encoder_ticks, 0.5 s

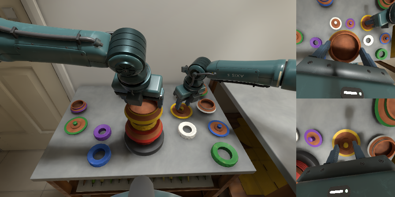R joints 92 34 -108 83 -92 62 -152, 564 -171 45, 19 8 -98, 38 -92 0, 42. L joints 107 21 -96 114 80 -78 80, 430 0 197, 40 -11 -91, -26 -97 0, 91. Torso joints 258. Base. Camera 113 -3 493, 74 -3 -67, -4 -100 0
3093,2437,814,2993,999,2757,315,42,3261,2288,952,3347,2956,1157,2963,91,258,0,0,2048

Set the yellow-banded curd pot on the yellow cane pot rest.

3078,2432,810,2983,990,2743,315,42,3252,2287,945,3349,2944,1162,2968,81,258,0,0,2048
